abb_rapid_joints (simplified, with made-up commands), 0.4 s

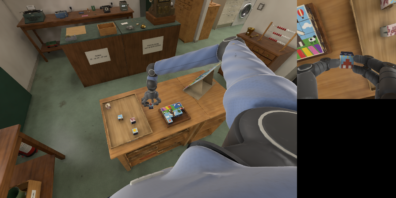R joints 77 52 -107 101 -64 -14 72, 679 -362 108, 1 0 -100, 43 90 1, 32, tips 0 -28 159, 15 27 160, -15 27 160. Torso joints 908. Base. Head -28 50. Camera 126 -44 959, 56 -30 -77, -47 -88 0
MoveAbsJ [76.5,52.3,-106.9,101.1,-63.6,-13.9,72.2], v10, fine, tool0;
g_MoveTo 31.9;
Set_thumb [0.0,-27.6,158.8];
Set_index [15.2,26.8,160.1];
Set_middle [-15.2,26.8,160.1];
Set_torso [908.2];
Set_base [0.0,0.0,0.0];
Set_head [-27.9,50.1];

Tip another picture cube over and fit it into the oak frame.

MoveAbsJ [76.6,63.5,-109.2,105.6,-60.8,-14.3,56.7], v400, fine, tool0;
g_MoveTo 17.3;
Set_thumb [0.0,-20.8,155.8];
Set_index [15.2,21.6,157.9];
Set_middle [-15.2,21.6,157.9];
